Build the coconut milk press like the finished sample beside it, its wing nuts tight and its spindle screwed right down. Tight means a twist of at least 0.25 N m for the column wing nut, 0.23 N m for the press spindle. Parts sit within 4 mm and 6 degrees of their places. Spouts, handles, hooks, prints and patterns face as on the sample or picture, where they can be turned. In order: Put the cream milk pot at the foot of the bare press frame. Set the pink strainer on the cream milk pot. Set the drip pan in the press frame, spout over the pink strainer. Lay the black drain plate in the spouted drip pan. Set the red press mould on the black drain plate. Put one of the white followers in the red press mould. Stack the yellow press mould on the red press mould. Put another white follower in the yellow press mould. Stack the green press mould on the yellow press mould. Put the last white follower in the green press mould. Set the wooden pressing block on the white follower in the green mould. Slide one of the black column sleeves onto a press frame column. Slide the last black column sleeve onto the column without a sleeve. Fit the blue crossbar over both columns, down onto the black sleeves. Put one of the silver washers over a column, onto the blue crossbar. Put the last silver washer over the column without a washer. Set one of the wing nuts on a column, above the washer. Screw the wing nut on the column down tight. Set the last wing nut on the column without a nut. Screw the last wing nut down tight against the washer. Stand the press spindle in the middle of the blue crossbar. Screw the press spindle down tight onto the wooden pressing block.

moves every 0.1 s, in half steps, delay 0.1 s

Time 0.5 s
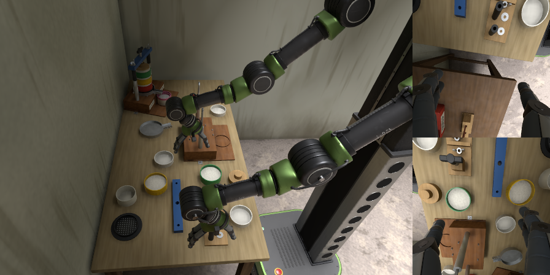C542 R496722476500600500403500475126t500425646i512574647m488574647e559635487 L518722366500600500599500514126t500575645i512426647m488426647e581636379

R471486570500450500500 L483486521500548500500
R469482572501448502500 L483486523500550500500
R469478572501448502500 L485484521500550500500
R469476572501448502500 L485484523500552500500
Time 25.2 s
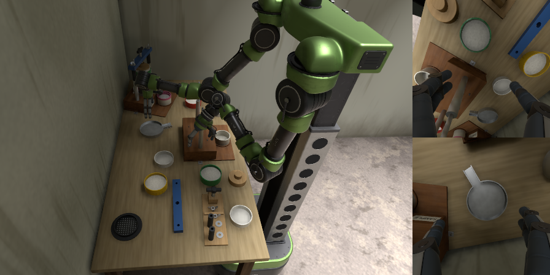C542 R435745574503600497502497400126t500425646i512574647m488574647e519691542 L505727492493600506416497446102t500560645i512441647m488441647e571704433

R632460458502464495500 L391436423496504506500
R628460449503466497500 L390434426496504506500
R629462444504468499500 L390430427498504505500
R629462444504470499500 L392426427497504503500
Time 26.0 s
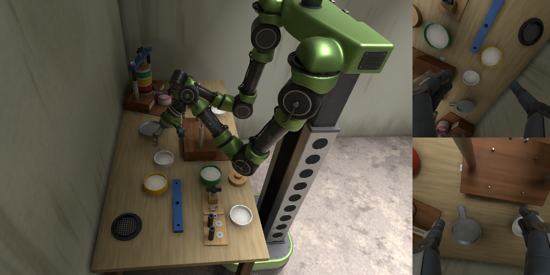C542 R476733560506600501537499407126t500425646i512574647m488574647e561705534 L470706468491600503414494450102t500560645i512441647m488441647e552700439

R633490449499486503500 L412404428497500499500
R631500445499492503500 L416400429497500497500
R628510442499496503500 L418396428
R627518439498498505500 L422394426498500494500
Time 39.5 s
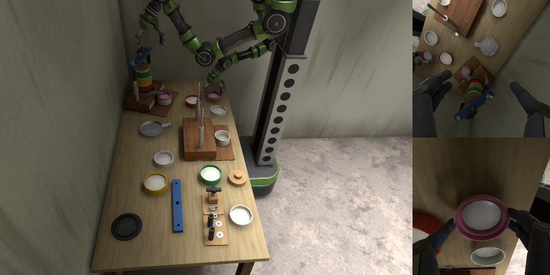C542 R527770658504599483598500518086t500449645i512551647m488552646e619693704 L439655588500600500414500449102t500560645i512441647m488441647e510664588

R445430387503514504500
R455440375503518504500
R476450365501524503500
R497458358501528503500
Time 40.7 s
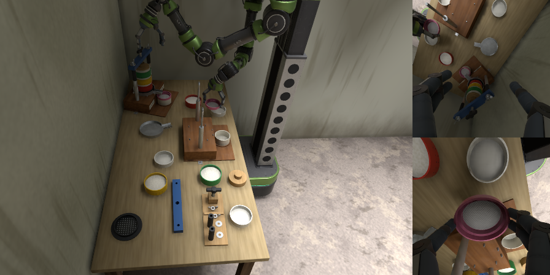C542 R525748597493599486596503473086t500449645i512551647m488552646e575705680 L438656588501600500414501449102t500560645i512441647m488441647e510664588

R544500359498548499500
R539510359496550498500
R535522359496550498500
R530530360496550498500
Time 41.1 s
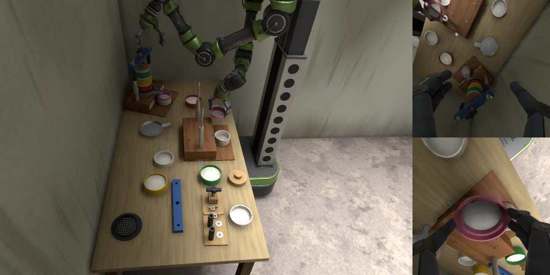C542 R532747574490599488586502448086t500449645i512551647m488552646e571700656 L439655588500600500414500449102t500560645i512441647m488441647e510664588

R524532376496544500500
R519528400496536500500
R513520433497526501500
hold
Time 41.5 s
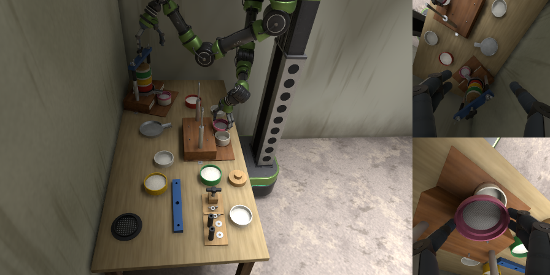C542 R536752553487599489570501429086t500449645i512551647m488552646e569688632 L439656588501600500414501449102t500560645i512441647m488441647e510664588

hold
R503500499
hold
hold
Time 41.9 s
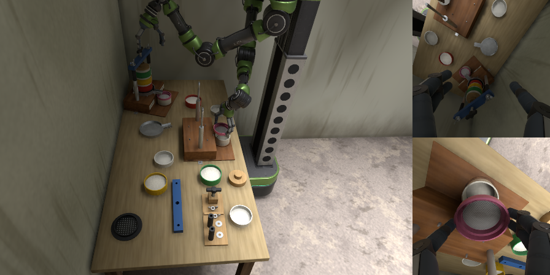C542 R537754548486598489565500424086t500449645i512551647m488552646e568683626 L439656588500600500414501449102t500560645i512441647m488441647e510664588

R509512509499500497500
R515528514
R516542517
R514548516
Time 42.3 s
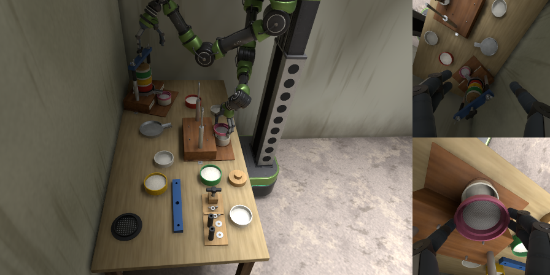C542 R538755549487599489565500424086t500449645i512551647m488552646e568684626 L439656588500600500414501449102t500560645i512441647m488441647e510664588

R508542511
R505532507
R504522502
R502518501
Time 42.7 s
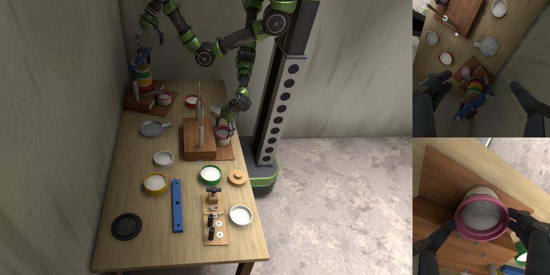C542 R539762551488599489565499424086t500449645i512551647m488552646e569684626 L439655588500600500414501449102t500560645i512441647m488441647e510664588

R502518501
R502518501
R502514501
hold
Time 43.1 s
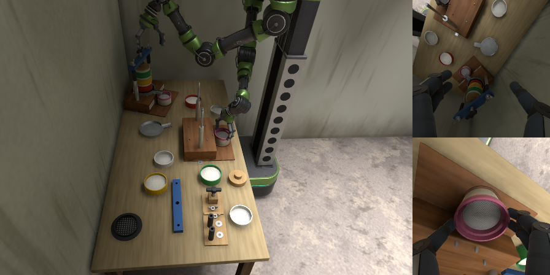C542 R540766551488599489565499424086t500449645i512551647m488552646e569683625 L439656588500600500414501449102t500560645i512441647m488441647e510664588

hold
hold
hold
Rt500510500i500492500m500491500 Lt500492500i500508500m500508500
R502500501500498500500t500500501i500500501m500500501 Lt500488500i500512500m500512500
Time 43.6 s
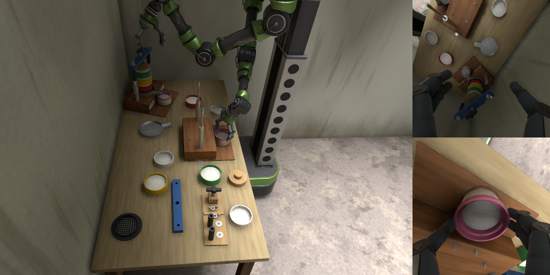C542 R540767551488599488565499424086t500449645i512551647m488552646e569682624 L439656588500600500414501449102t500560645i512441647m488441647e510664588

R502498501t500499500i500502500m500502500 Lt500488500i500512500m500512500
R501494503t500498500i500503500m500503500 Lt500488500i500512500m500512500
R501478503500500500500t500497500i500504500m500504500 Lt500488500i500512500m500512500
R499458506t500492500i500507500m500507500 Lt500488500i500512500m500512500
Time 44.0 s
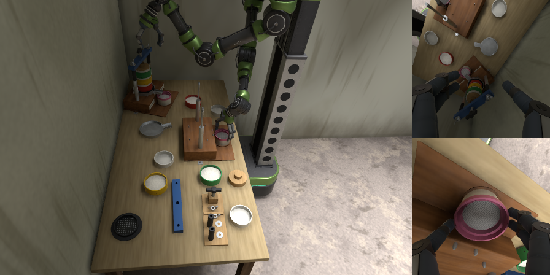C542 R540766551488599488566499425091t500446645i512554647m488554647e569682624 L439656588500600500414501449072t500545646i512456647m488456647e510664588

R496442531501494503500t500492500i500507500 Lt500488500i500512500m500512500
R492432565500486504500 Lt500488500i500512500m500512500
R487438601499478506500 Lt500488500i500512500m500512500
R483450628500472509500 Lt500488500i500512500m500512500
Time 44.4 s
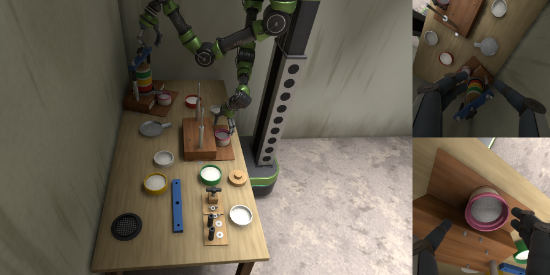C542 R539758556487598488569500427106t500438645i512561647m488560647e569688632 L439656588500600500414501449043t500530646i512470647m488470647e510664588

R477464640501472507500 Lt500495500i500505500m500505500
R470470646503476504500 Lt500494498i500505499m500505499
R462472644504484500500 Lt500496500i500505500m500505500
R457472644505490498500 Lt500494499i500504499m500505499
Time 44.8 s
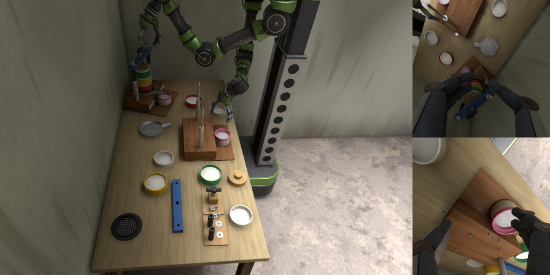C542 R534752577486598486579502438106t500438645i512561647m488560647e572700656 L439655588500600500414501449025t500521645i512479646m488479646e510664588

R453474642507496495500 Lt500500501i500501500m500501500
R454474640507498495500 Lt500497499i500503499m500503499
R453474640508498493500 Lt500492497i500507498m500507498
R453476640509498496500 L502500501t500499500i500499500m500499500
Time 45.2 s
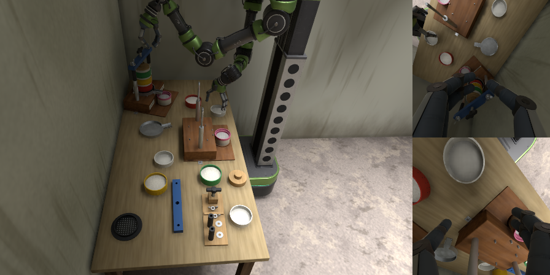C542 R527747600490599489581501441106t500438645i512561647m488560647e573704675 L438656588500600500414501449018t500517645i512483646m488483646e510664588

R455476639509498496500 L504514500499498502500t500496499i500503500m500503500
R455478639511498496500 L504534500497496501500t500505502i500498501m500498501
R455476639509498496500 L506568501495494502500i500499501m500499501
R455476639510498494500 L506600501494490504500
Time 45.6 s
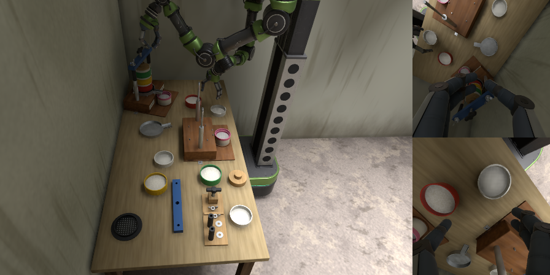C542 R519744622493600493581501442106t500438645i512561647m488560647e578705688 L439659588500600500414500448014t500515644i512484646m488484646e511666588

R455474639510500494500 L508622502493488505500
R454474636510500494500 L509634500493486505500
R461476619508502493500 L511638501493484505500
R467480593507502495500 L511640501492484507500
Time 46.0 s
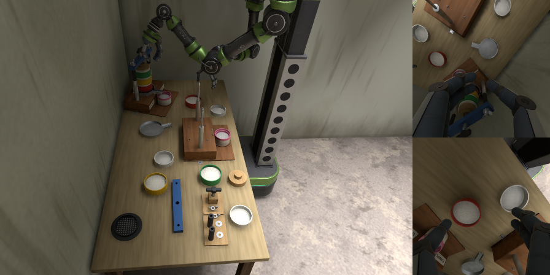C542 R512740644498600497582500442106t500438645i512561647m488560647e585704695 L439678588498600496418496443018t500518645i512483646m488483646e519676588

R479488559 L509640500492484507500
L509640500492484507500
L509640500494482508500
R501498503 L510640503493482510500
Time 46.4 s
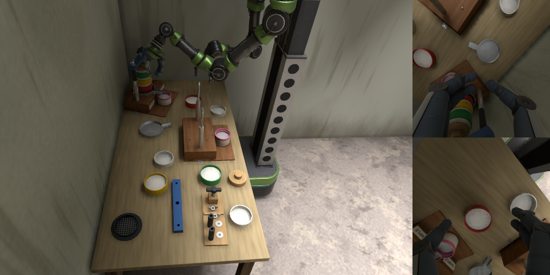C542 R508738654500600500581500442106t500438645i512561647m488560647e589704695 L440700588495599491424491436018t500518645i512483646m488483646e530685588

L511640505493482510500
L511640505491482509500
L510640507489482508500
L510640507489484508500
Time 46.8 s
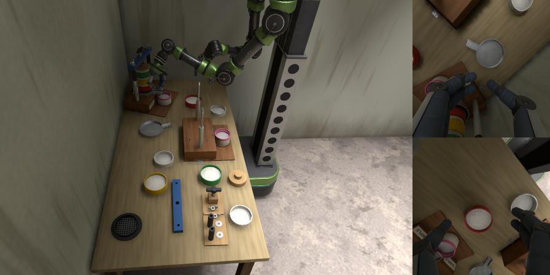C542 R508738654500600500581500442106t500438645i512561647m488560647e589704695 L441723589492599486431484429018t500518645i512483646m488483646e539691588

L510640503490486506500
L509638496492486507500
L508638484496488507500
L506634474501490507500
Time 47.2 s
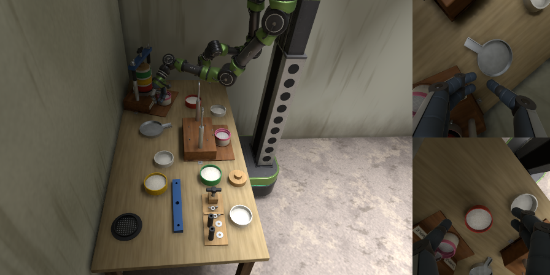C542 R508738654500600500581500442106t500438645i512561647m488560647e589704695 L442745589490597480438478424018t500518645i512483646m488483646e542693589

L505614471505492507500
L504588473
L504554482504498504500
hold
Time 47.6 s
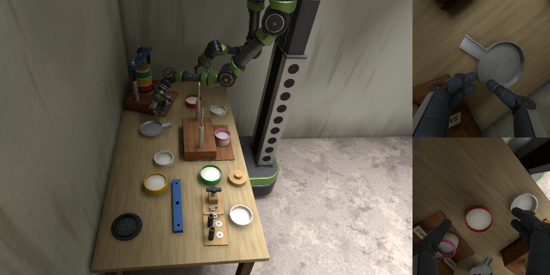C542 R508738654500600500581500442106t500438645i512561647m488560647e589704695 L443763585488597481442477422018t500518645i512483646m488483646e541693588

hold
hold
hold
L500506500500496500500
L498514499500490500500
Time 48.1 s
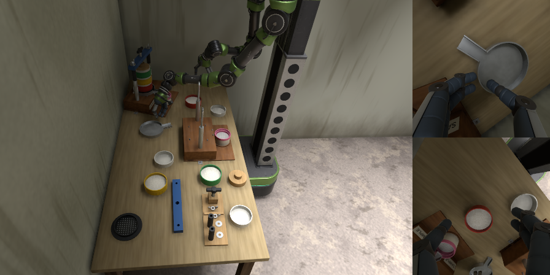C542 R508738654500600500581500442106t500438645i512561647m488560647e589704695 L443766584487597482443478421018t500518645i512483646m488483646e542693587

L498534499500484500500
L496550498500480500500
L499554497
L501548498
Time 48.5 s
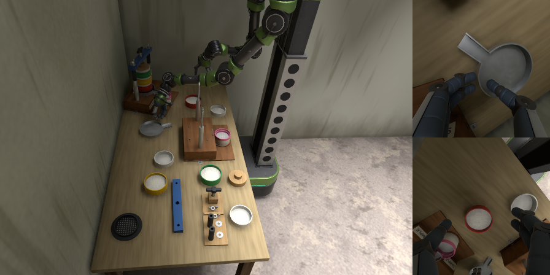C542 R508738654500600500581500442106t500438645i512561647m488560647e589704695 L443770584488597481448478417018t500518645i512483646m488483646e537690588

L503538499
L503528499
hold
hold
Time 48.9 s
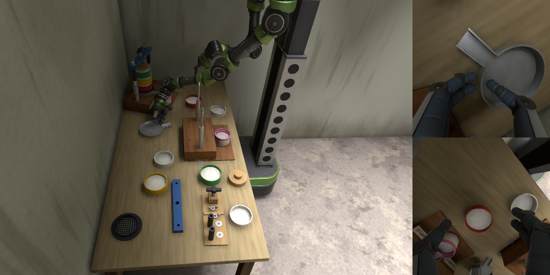C542 R508738654500600500581500442106t500438645i512561647m488560647e589704695 L442778584489597480451478416018t500518645i512483646m488483646e531686590

hold
hold
hold
Lt500495500i500504500m500505500
hold
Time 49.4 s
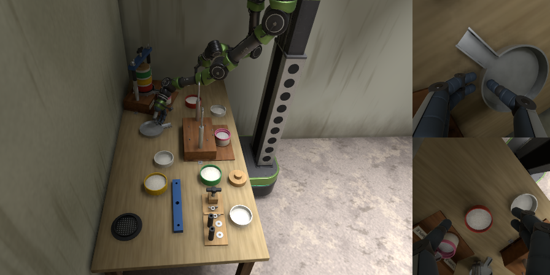C542 R508738654500600500581500442106t500438645i512561647m488560647e589704695 L442778584489597481451478416018t500518645i512483646m488483646e530685590

Lt500495500i500505500m500505500
Lt500495500i500505500m500505500
Lt500495500i500505500m500505500
Lt500495500i500505500m500505500
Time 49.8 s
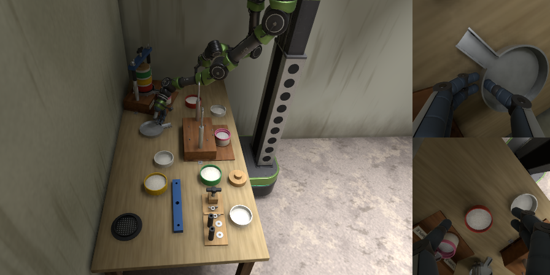C542 R508738654500600500581500442106t500438645i512561647m488560647e589704695 L442778584489597481451478416005t500511645i512489647m488490647e530685590

Lt500495500i500505500m500505500
Lt500501500i500505500m500504500
Lt500489494i500508496m500509496
Lt500477486i500517491m500518490
Lt500468478i500522486m500523485
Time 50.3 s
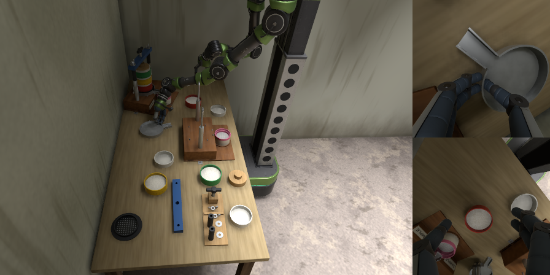C542 R508738654500600500581500442106t500438645i512561647m488560647e589704695 L443778584489597481451478416000t500509646i512494647m488494647e530685590

Lt500470480m500523486
hold
Li500521488
L502486501
L502466501
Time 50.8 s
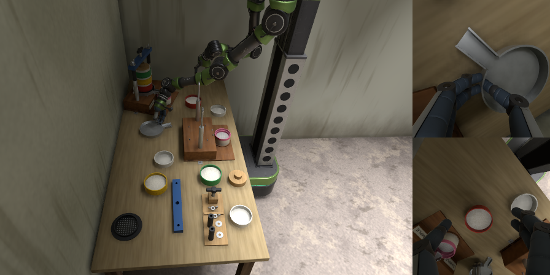C542 R508738654500600500581500442106t500438645i512561647m488560647e589704695 L442779584489598481451478416000t500507644i512495645m488495646e530685590

L509436504499500502500
L523404512499502502500
L546382521499506502500
L566374529500510500500
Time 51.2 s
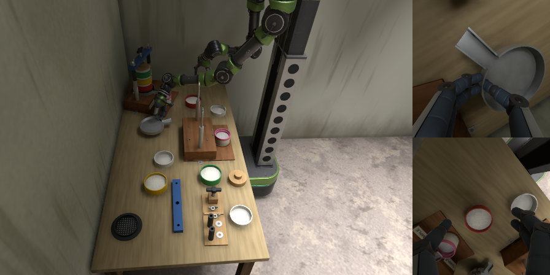C542 R508738654500600500581500442106t500438645i512561647m488560647e589704695 L444769585489597481451478416000t500508644i512495645m488494646e536690589

L578372523500512500500
L584374506500516500500
L581378480498520499500
L578382452498524499500
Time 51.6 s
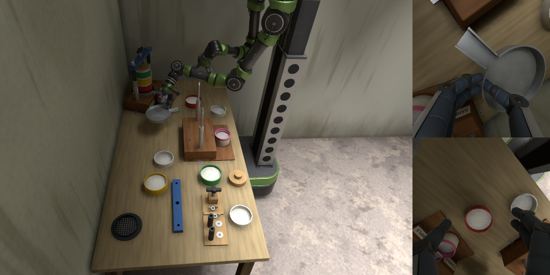C542 R508738654500600500581500442106t500438645i512561647m488560647e589704695 L456749588487598482445478419000t500508644i512495645m488495646e553698586

L574390428496524498500
L574400410496524498500
L577412400496522498500
L583424396498518499500
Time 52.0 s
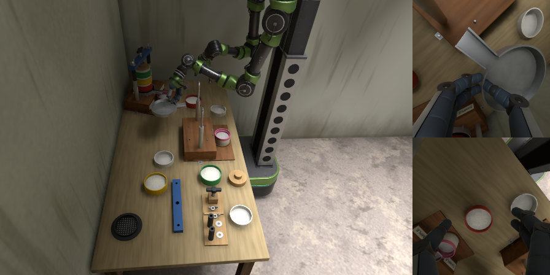C542 R508738654500600500581500442106t500438645i512561647m488560647e589704695 L468732577486598483434478428000t500508644i512495645m488495646e567703580

L590438395497514501500
L599454395497512501500
L607476406499510502500
L618506429499508502500
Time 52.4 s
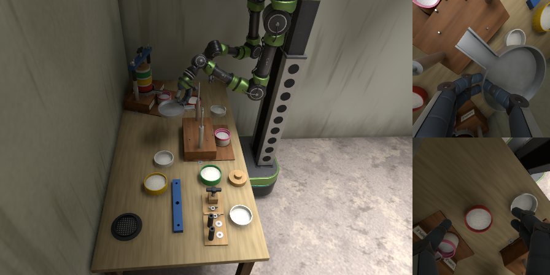C542 R508738654500600500581500442106t500438645i512561647m488560647e589704695 L482723560485598485428478434000t500508644i512495645m488495646e581705576

L623538459499508502500
L621566491499508502500
L614584517499506502500
L606596535499506502500
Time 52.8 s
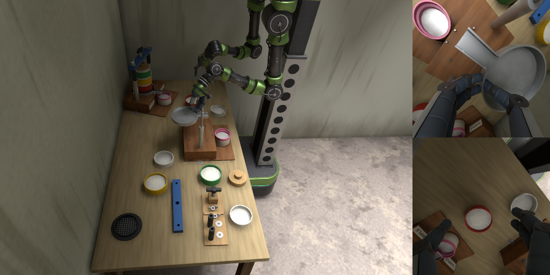C542 R508738654500600500581500442106t500438645i512561647m488560647e589704695 L501730553484598486426478437000t500508644i512495645m488495646e602704576

L590592543
L572578540499504502500
L550556530
L530532517
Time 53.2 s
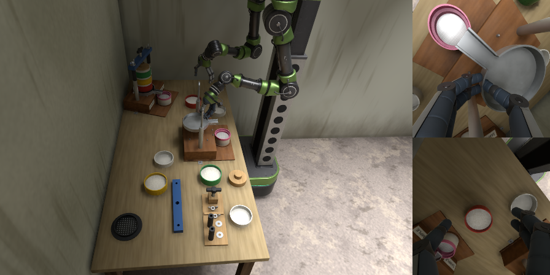C542 R508738654500600500581500442106t500438645i512561647m488560647e589704695 L514744559483597486424478439000t500508644i512495645m488495646e622698574

hold
hold
hold
hold
L504512496496500503500
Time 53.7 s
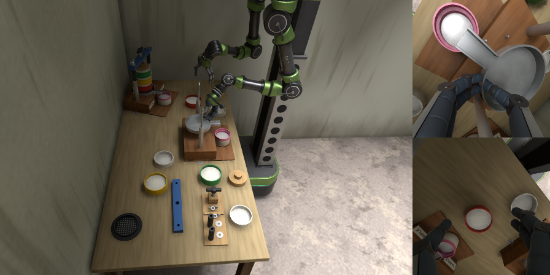C542 R508738654500600500581500442106t500438645i512561647m488560647e589704695 L517747561483597486424478439000t500508644i512495645m488495646e626696572

L509526491493498505500
L511544487492498507500
L510550489493498505500
L506544492496498504500
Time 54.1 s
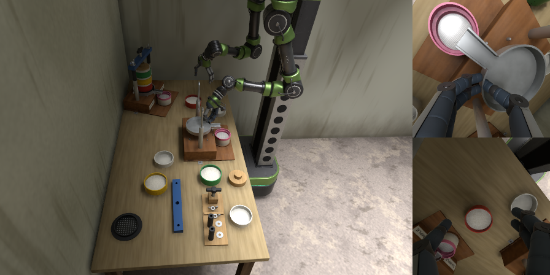C542 R508738654500600500581500442106t500438645i512561647m488560647e589704695 L518752559481597483425474439000t500508644i512495645m488495646e627696571

L504532496
L503524499
L502518501
L502518501
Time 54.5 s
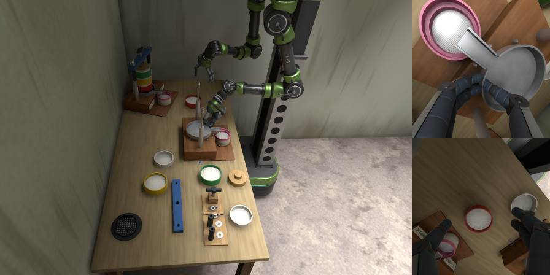C542 R508738654500600500581500442106t500438645i512561647m488560647e589704695 L518757558480596482426473439000t500508644i512495645m488495646e628695571

L502514501
L502510501
hold
hold
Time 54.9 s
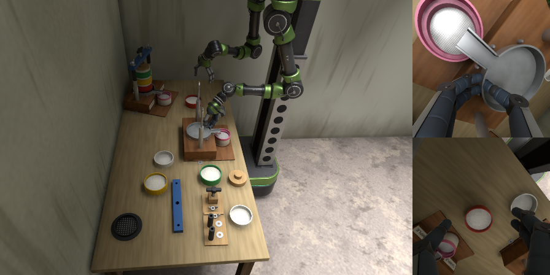C542 R508738654500600500581500442106t500438645i512561647m488560647e589704695 L518760559480596482426473439000t500508644i512495645m488495646e627696571

hold
R487486500500498500500 L500500500t500477487i500516492m500518491
R471470499500496500500 L500500500500498500500t500492496i500506497m500506497
R446444496499494502500 L500498500t500501500i500499500m500499500
R427424495499492502500 L500496500t500502500i500498500m500498500
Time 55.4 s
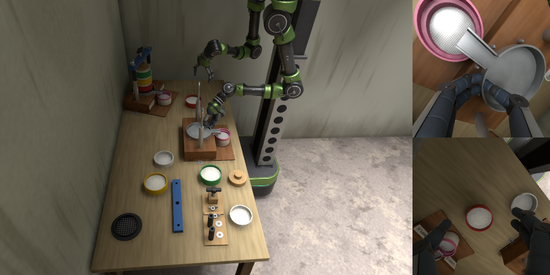C542 R507736654500600500582500442106t500438645i512561647m488560647e587704694 L518760559480596482426473439000t500508644i512494645m488494646e627696571

R410410493500492504500 L500484500t500503500i500497500m500497500
R403402494500490504500 L503466499t500503500i500496500m500496500
R401400493500490504500 L510440494503496499500t500507500i500492500m500492500
R401398493500490504500 L518420487506490496500t500505501i500493501
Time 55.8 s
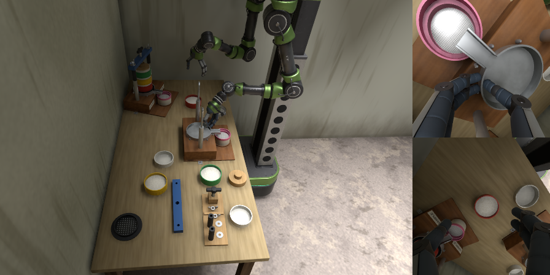C542 R494723653498600499584501446106t500438645i512561647m488560647e576705685 L518758558480596482426473438004t500512645i512491646m488491646e627696571

R402398491501492503500 L529422479513480493500m500495501
R402398491501492503500 L539436470519472489500
R402400491502492501500 L546452467521466486500t500501500
R400400490502492501500 L549460464521464484500i500499500
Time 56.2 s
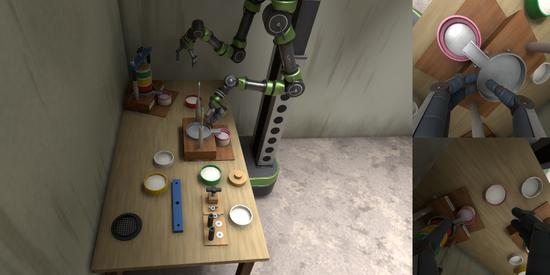C542 R478707651497600499587502450106t500438645i512561647m488560647e557702675 L522747556484598486431479430015t500517646i512484646m488484647e629695575

R401400488502492501500 L549462464520464483500
R401398488503492504500 L547462465519466485500
R405396488503490504500 L541468471516470486500
R407394489502488505500 L530476479512478490500
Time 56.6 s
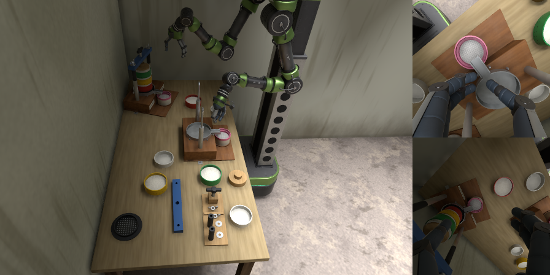C542 R461692649497600500589503454106t500438645i512561647m488560647e537694667 L530741550495600495445493416017t500517646i512484646m488484647e627696583

R412390492501488503500 L519486489506486492500
R415386496500490500500
R421382496500490496500 L505496498
R427384499498490495500
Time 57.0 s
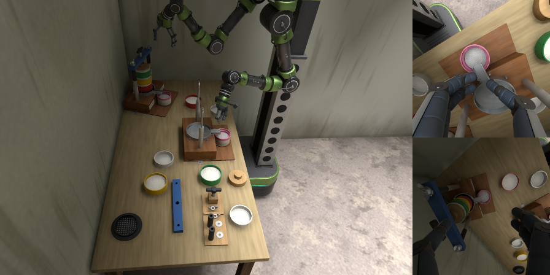C542 R446675648496600501592504460106t500438645i512561647m488560647e520682662 L533738547500600500454500411017t500517646i512484646m488484647e624697586

R441400502498492495500
R458422504498494495500
R476450504
R490474502498498499500
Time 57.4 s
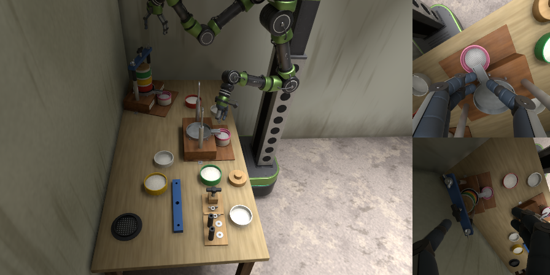C542 R436658647499600501593501464106t500438645i512561647m488560647e506668660 L533737547500600500454500411017t500517646i512484646m488484647e624697586

hold
hold
hold
B500502500
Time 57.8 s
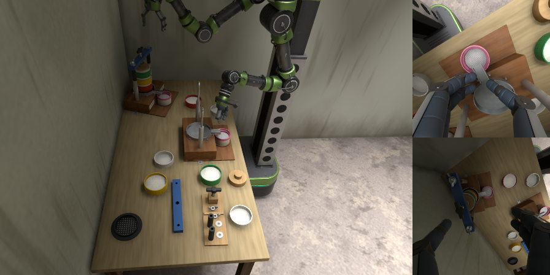C542 R434655647500600500594500465106t500438645i512561647m488560647e504665660 L534737547500600500454500411017t500517646i512484646m488484647e624697586

B502508500
B503516500
B505524500
B506532501
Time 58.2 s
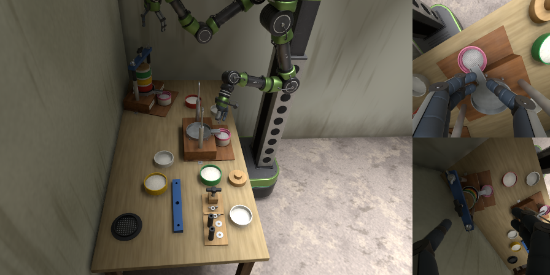C542 R434655644500600499594500465106t500438645i512561647m488560647e503665657 L533737544500600499454500411017t500517646i512484646m488484647e623697583

B508539501
B509546501
B510552500
B511557501
